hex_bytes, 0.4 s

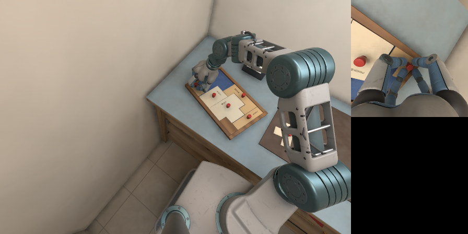R 105 685 515, -28 95 11, -42 -23 88, 24, tips 0 -21 157, 21 0 157, 0 22 157, -21 0 157. Base. Camera 727, 0 90 44, 100 0 0

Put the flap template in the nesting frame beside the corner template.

81281C774800800800CFD8008008008008008008007ED7FE800800800800800800
